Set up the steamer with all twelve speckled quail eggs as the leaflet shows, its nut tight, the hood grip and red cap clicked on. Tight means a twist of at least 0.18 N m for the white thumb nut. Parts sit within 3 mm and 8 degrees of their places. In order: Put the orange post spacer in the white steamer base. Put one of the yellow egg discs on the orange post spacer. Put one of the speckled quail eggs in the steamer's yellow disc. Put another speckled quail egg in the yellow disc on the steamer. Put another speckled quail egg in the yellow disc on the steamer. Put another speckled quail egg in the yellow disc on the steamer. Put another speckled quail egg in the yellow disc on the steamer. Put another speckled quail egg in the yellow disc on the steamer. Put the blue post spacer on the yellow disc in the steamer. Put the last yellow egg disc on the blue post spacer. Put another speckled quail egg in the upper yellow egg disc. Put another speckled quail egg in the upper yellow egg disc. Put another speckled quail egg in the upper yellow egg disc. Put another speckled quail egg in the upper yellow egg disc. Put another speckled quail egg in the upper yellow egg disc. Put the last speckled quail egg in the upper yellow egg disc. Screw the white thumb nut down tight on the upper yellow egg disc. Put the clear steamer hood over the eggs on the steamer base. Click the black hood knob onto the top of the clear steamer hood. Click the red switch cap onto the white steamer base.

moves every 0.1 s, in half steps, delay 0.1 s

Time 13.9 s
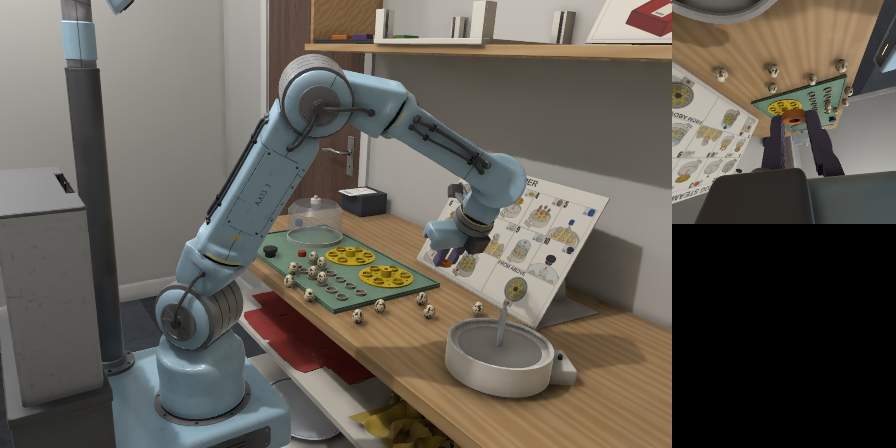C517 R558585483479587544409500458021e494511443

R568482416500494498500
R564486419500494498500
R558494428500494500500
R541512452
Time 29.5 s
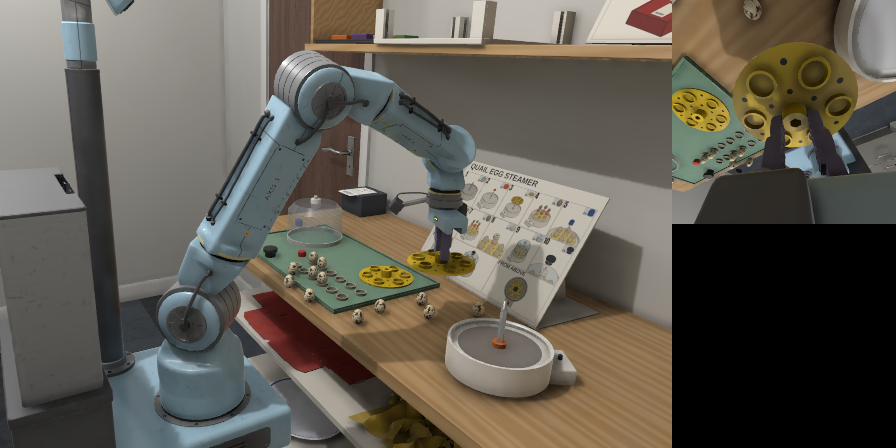C517 R556588498501600498515498401023e492509456

R547480406500514500500e505504466
R547482406500512500500
R549482404502512502500
R546484408502512502500
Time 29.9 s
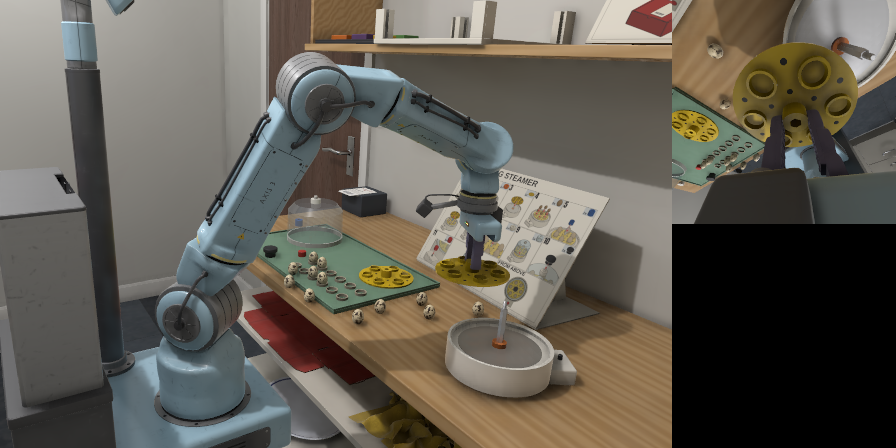C517 R567583475500600499504499400023e494510447

R543490415500512500500
R527510445500508500500
R513524475
R505520493
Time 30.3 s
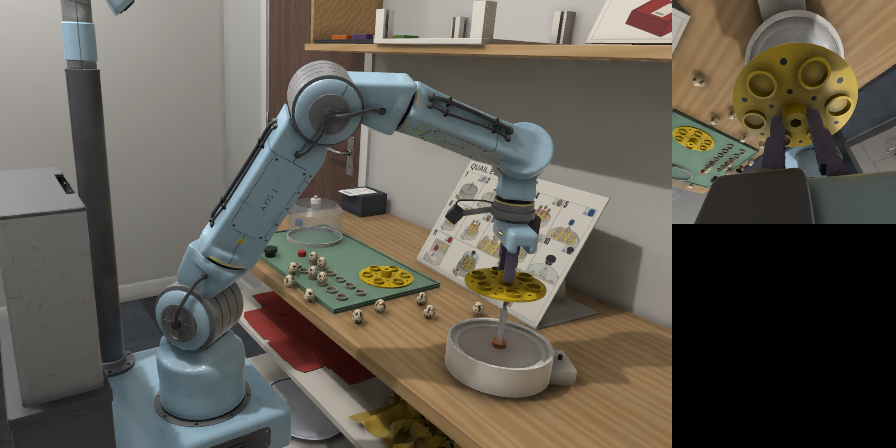C517 R574583460500600500497500400023e498513443

hold
hold
hold
R498510500
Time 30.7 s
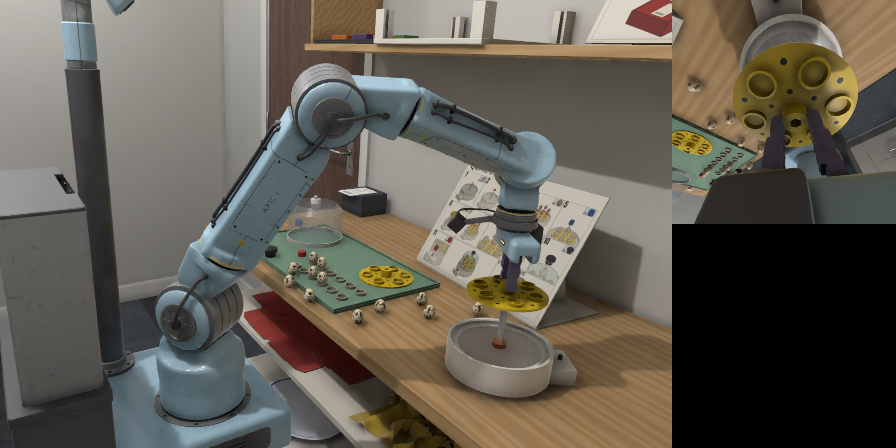C517 R575585459500600500497500400023e498513443

R498520500
R500526500
R500524500
R500522500
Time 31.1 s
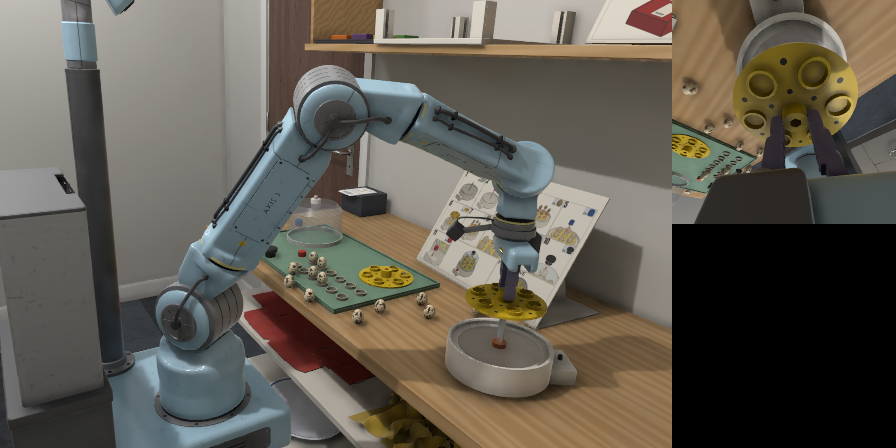C517 R574589459500600500497500400023e499514442

R500520500
R500514500
hold
hold
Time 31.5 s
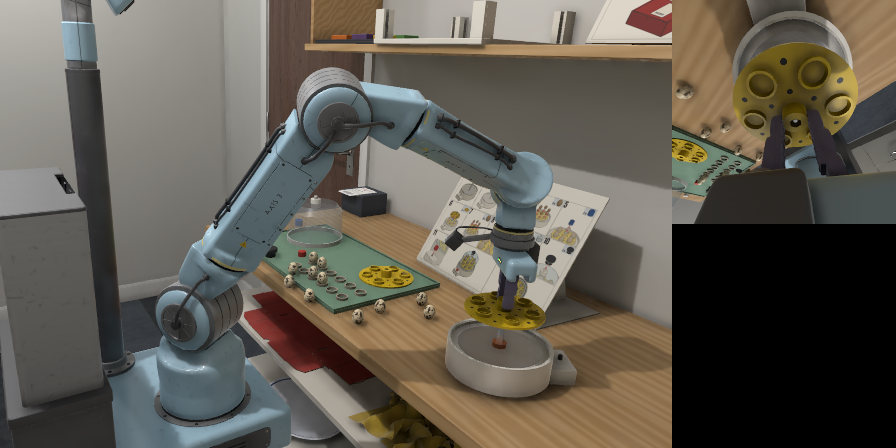C517 R574593459500600500497500400023e500514442

hold
R500512500
R500526500e508506490
R498540500e512510489
R498546500e515510493
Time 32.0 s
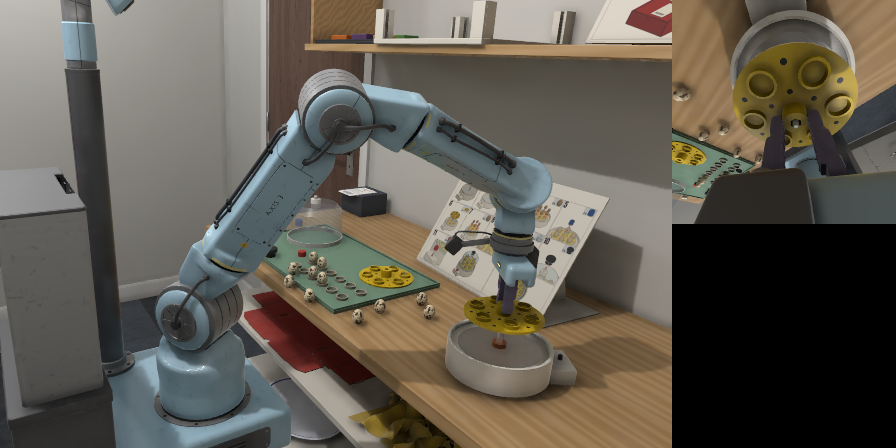C517 R575595459500600500497500400023e501515441

R498546500e515512495
R498538500
R498526500
R498518500500500500510
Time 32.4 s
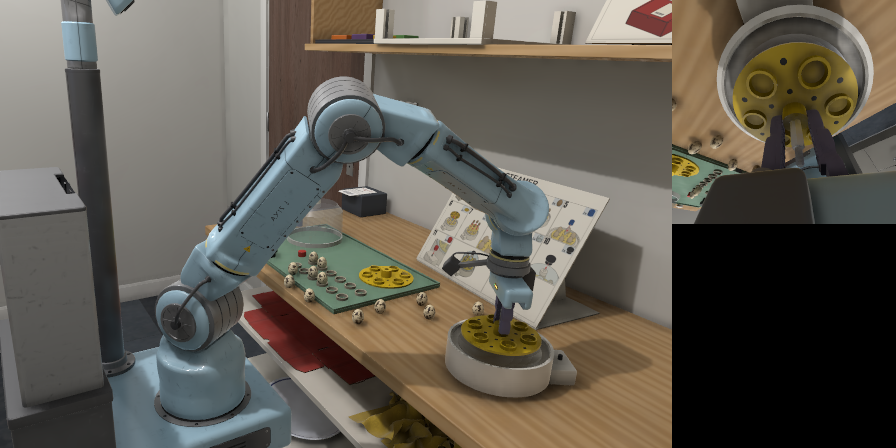C517 R574605459500600500497500400023e504518440

R498510500500500500505
hold
hold
R500500500500500500505
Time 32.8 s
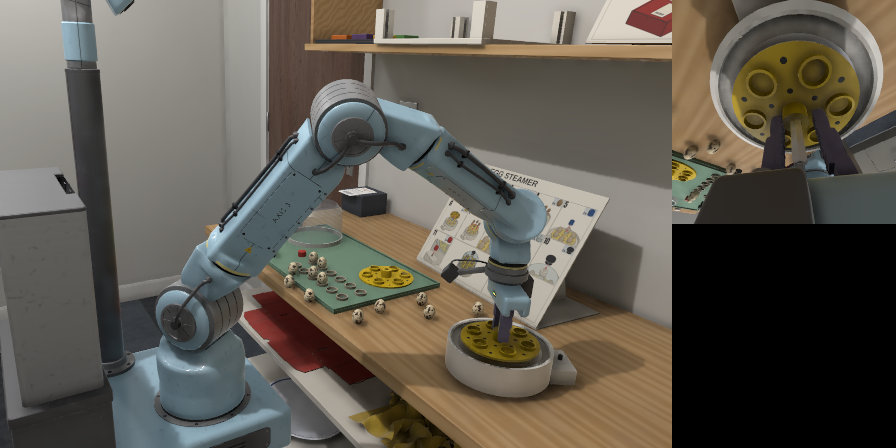C517 R574607459500600500497500400028e505518440

R500500502
R501500504
R501500504
R500500502
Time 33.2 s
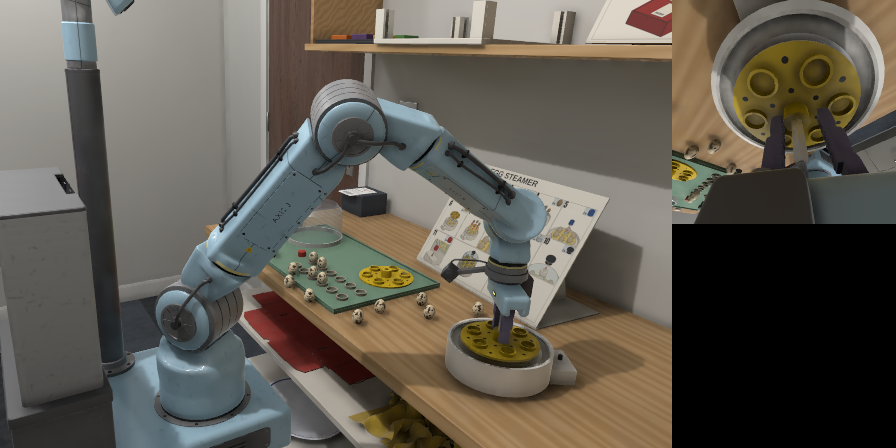C517 R574607460500600500497500400033e505518440

hold
hold
R500484500
R500462500
R500436500
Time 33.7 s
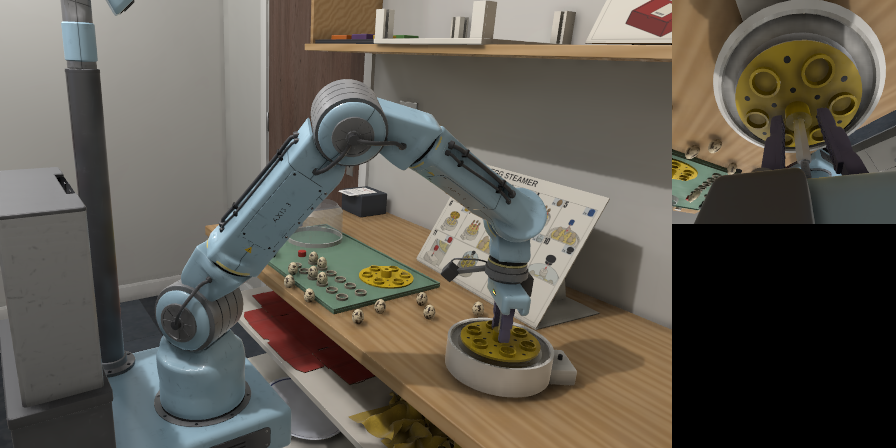C517 R574605460500600500497500400033e504517441

R500420502
R492414512
R485424528
R474468553500498500500
